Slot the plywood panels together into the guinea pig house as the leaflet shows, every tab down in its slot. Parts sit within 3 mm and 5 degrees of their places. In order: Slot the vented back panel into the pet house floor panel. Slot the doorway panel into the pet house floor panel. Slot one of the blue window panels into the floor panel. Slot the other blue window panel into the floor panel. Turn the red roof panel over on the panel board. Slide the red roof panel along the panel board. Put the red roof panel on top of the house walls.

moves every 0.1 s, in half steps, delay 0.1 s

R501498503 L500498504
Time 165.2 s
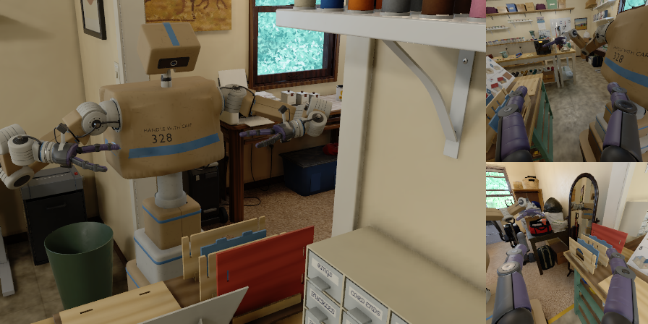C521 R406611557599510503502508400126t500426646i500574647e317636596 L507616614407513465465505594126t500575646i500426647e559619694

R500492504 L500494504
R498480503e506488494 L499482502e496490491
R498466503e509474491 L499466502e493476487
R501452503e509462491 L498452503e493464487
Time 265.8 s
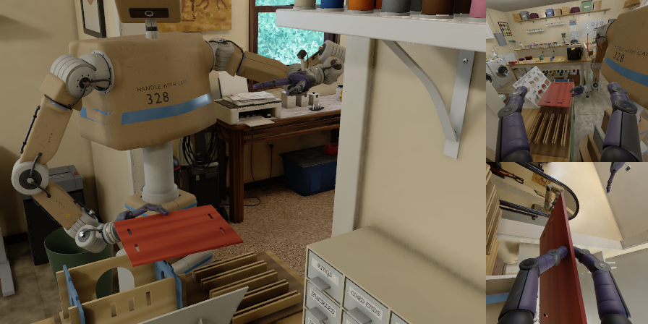C521 R446643528591462485468411532000t500493644i500509648e356618543 L521568583421513440440505580126t500575646i500426647e547576667

R421498453497494494500
R427500452496496496500
R437504453498498496500
R443508453
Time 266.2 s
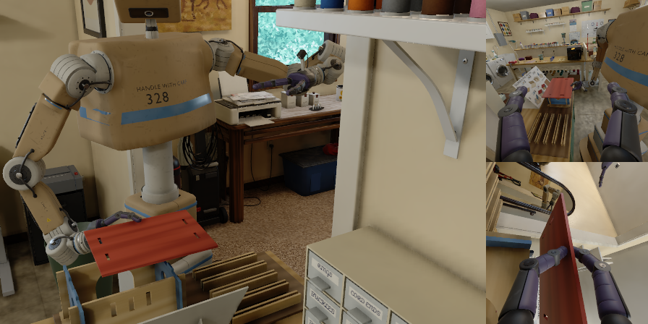C521 R428644517591460490465412531000t500493644i500509648e351617547 L521568583421513440440505580126t500575646i500426647e547576667

R452510457498500498500
R458510457498500498500
R465512456e537516494
R470512459e538514486
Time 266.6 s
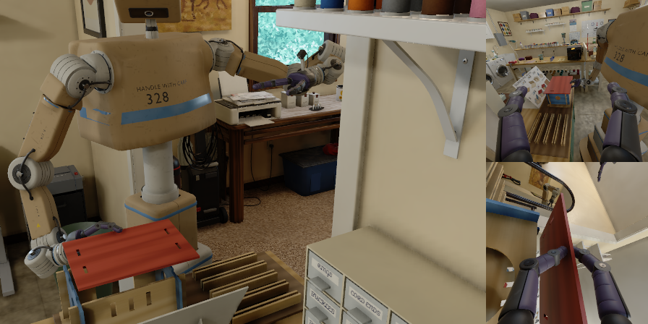C521 R419646508591459491464412531000t500493644i500509648e356620549 L521568583421513440440505580126t500575646i500426647e547576667

R479510468e530510483
R486506478e520506484
R491502489t500519491i500459467e513502489
Re507500495
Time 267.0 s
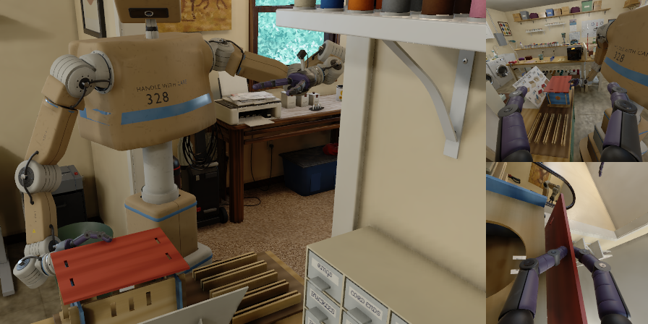C521 R416649502591459490464412531000t500493644i500509647e360621546 L521568583421513440440505580126t500575646i500426647e547576667

hold
hold
hold
R500496502
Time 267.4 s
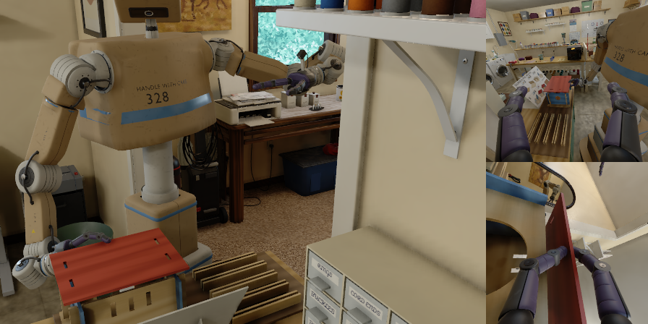C521 R416649502591459490464412531000t500493644i500509647e360621546 L521568583421513440440505580126t500575646i500426647e547576667

R502496502
Ri500458466
hold
hold
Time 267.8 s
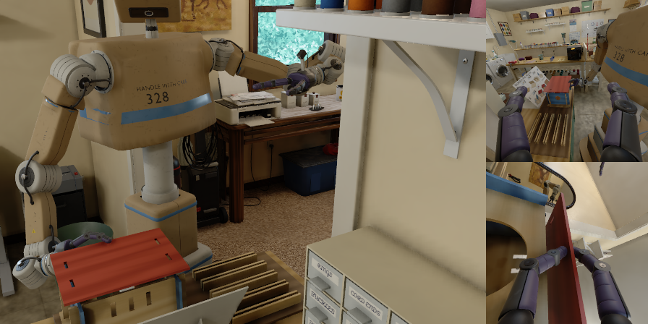C521 R416649502591459490464412531000t500493645i500509647e360621546 L521568583421513440440505580126t500575646i500426647e547576667

R500504502498498500500
R500510502
R500514500498496500500
R500512500
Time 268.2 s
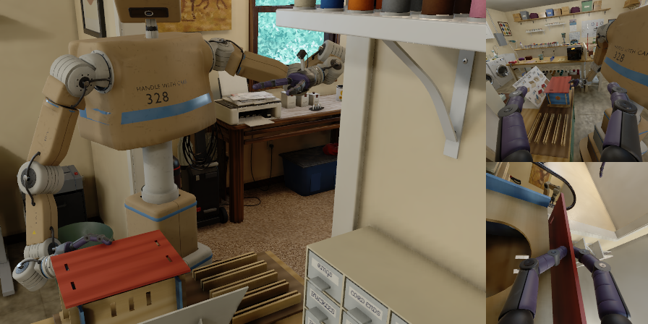C521 R416651502591459492464412531000t500493645i500509647e363622544 L521568583421513440440505580126t500575646i500426647e547576667

R500506502498498502500
hold
hold
Rt500519491i500458465
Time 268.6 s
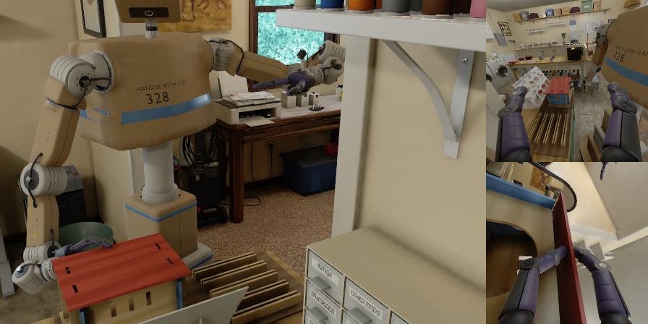C521 R416652502591460492464412531000t500493645i500509647e364622543 L521568583421513440440505580126t500575646i500426647e547576667

hold
hold
R498498502
R498500502
